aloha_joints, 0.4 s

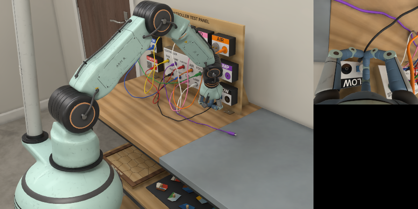R joints 1 44 88 42 30 -124, 626 68 64, 30 32 -90, -2 94 33, 1, tips 0 -14 135, 5 0 134, -5 4 134. Torso joints 290. Base. Camera -422 -962 828, 53 72 -45, 78 -62 -7
[0.021, 0.766, 1.534, 0.727, 0.515, -2.160, 0.01, 0.000, -0.014, 0.135, 0.005, 0.000, 0.134, -0.005, 0.004, 0.134, 0.290, 0.000, 0.000, 0.000]

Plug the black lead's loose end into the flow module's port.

[0.041, 0.753, 1.560, 0.822, 0.479, -2.252, 0.00, 0.000, -0.007, 0.130, -0.005, -0.003, 0.128, 0.001, -0.001, 0.129, 0.290, 0.000, 0.000, 0.000]
